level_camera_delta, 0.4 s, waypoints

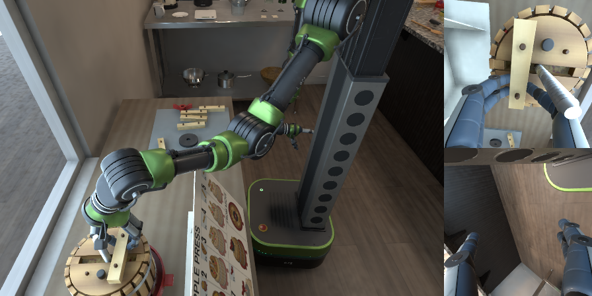R 473 1015 1201, 76 64 8, -65 75 12, 126, tips 0 -75 146, 12 74 147, -12 74 147. L -235 598 344, 4 100 1, -100 4 -5, 20, tips 0 19 144, 12 -18 147, -12 -18 146. Base. Camera 1604, 0 67 75, 100 0 0

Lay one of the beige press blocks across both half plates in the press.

R500500500500500500500t500500500i500500500m500500500 L499512501498501499485t500479490i500520492m500517493 B500500500
